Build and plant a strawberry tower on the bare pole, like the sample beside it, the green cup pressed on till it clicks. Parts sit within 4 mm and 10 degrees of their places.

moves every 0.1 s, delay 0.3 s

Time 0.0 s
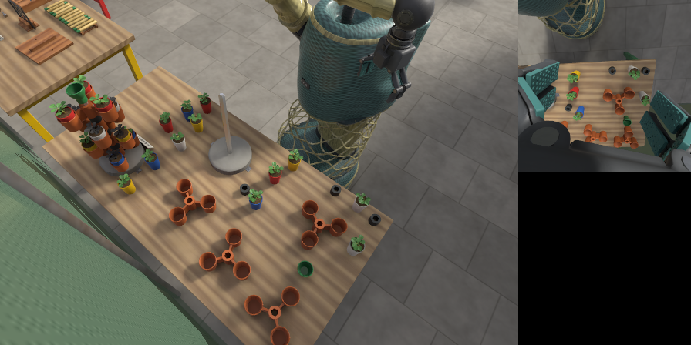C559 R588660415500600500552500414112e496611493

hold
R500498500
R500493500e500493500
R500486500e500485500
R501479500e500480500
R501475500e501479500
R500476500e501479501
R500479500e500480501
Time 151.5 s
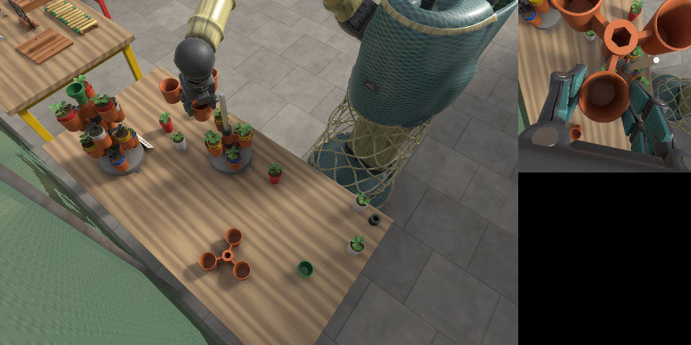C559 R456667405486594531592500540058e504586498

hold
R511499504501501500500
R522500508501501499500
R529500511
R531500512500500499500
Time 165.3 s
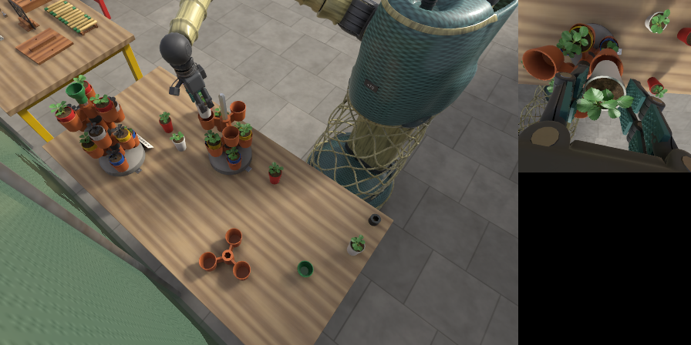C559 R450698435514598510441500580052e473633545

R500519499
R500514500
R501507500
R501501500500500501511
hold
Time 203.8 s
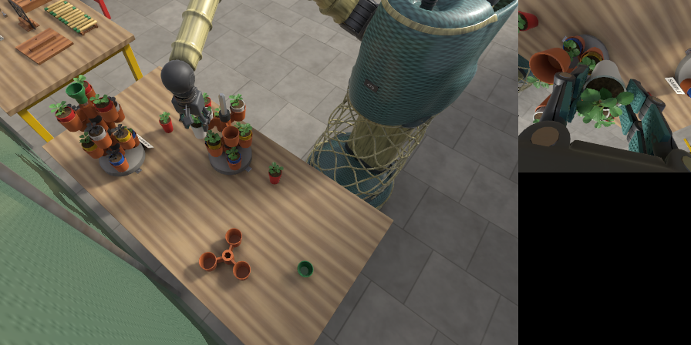C559 R450697413503599517402500518053e486604511

R535500506501500499500
R524503505
R512503502
R504501501
R500500500500501500500
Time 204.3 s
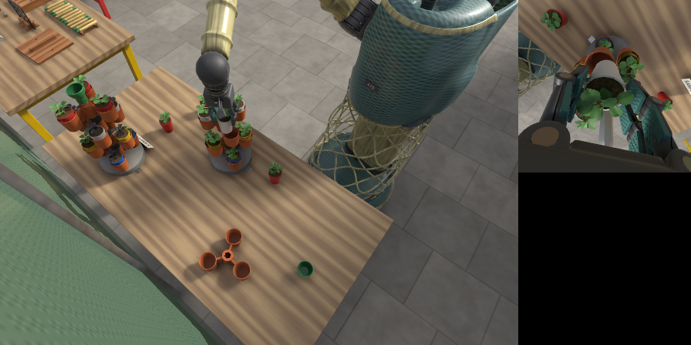C559 R473693415502598517401500515053e492595516

hold
hold
R501507501
R501515503500499499500
R500521502
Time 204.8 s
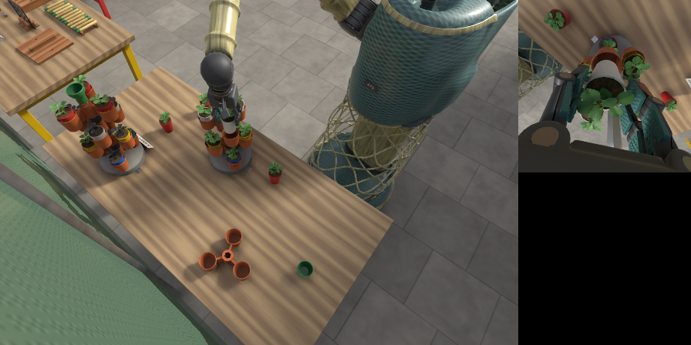C559 R474694415503598517401500516053e492595516

R500523501
R501524500
R501523499e497505493
R501519500
R501514500
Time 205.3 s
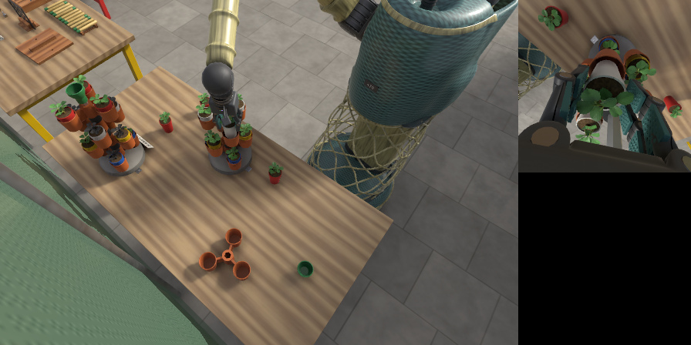C559 R475704416503598518401501515053e490598516

R500507500
R500501500500500501510
hold
hold
hold
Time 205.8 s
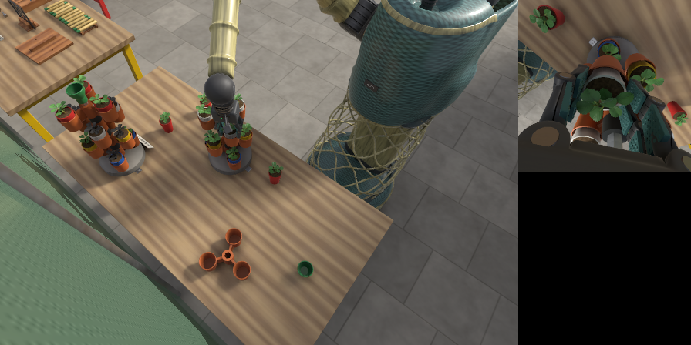C559 R475712416503598518401501515053e488601513

hold
hold
R501488500
R501477499
R501471493499500500500
R501472484497500500500
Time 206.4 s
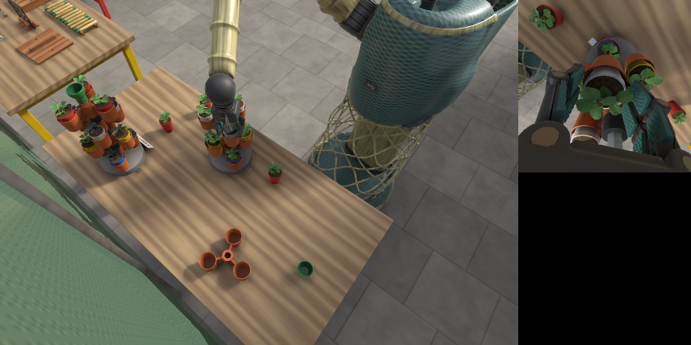C559 R475711416503598518401500515063e488600513

R502482469495501500500
R503495456494501501521
R502508451493501501500
R502518451492501501500
R502529458491501502500
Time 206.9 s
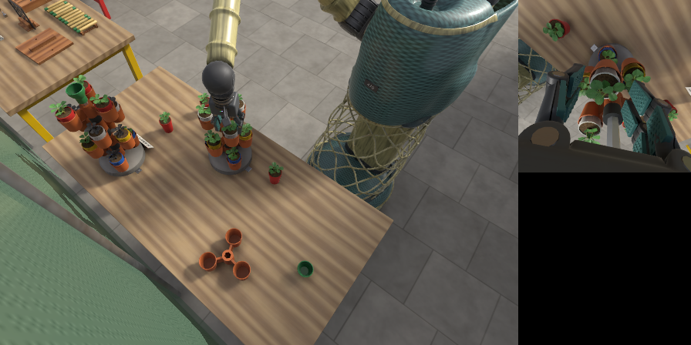C559 R475698409503599513401501515063e491597512

R501536462491502502500
R501540464492502502500
R501540464492502502500e496520473
R500539463491502502500e497521472
R500538463491502502500e498522472
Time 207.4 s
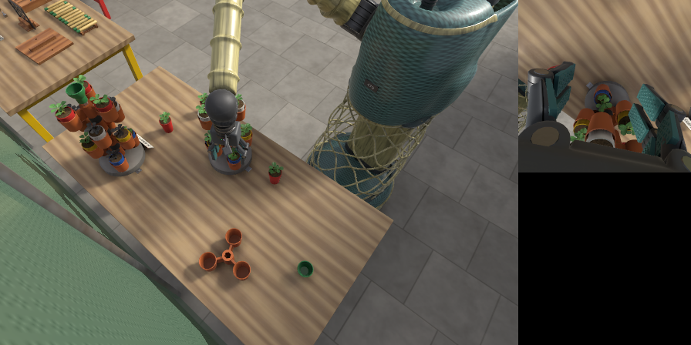C559 R476710384501600499402501518084e489605495

R500537462491501502500e499523471
R500537461491501502500
R501536461491502502500
R502536461492502502500
R501535462492502502500
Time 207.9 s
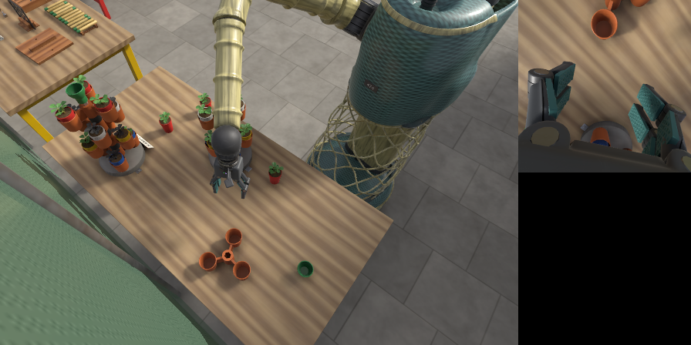C559 R476731363497599485402501521084e488617478

R501532464492501502500
R502526471493501502500
R502518480495501502500
R501509490
R500503497498500501500
